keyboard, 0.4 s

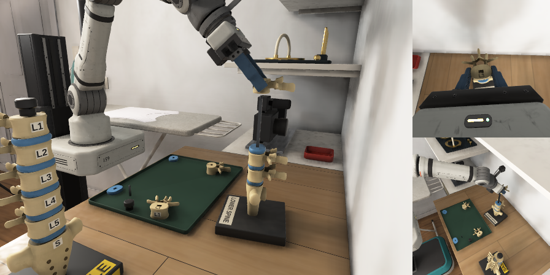R 106 38 517, 62 75 -21, -31 0 -95, 46. Camera 1163, 0 28 96, 100 -1 0

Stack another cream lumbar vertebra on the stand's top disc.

> f7 x3
